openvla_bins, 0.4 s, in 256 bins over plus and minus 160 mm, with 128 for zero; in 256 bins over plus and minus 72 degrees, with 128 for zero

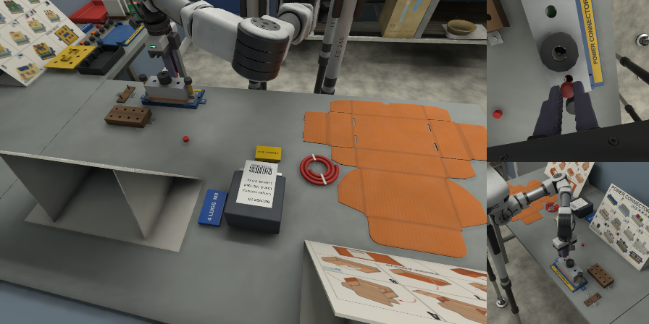R -218 -286 730, 7 59 81, 21 -80 56, 15. Base. Camera 524, -7 -59 -81

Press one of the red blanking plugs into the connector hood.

129 137 143 128 128 128 0 128 128 128
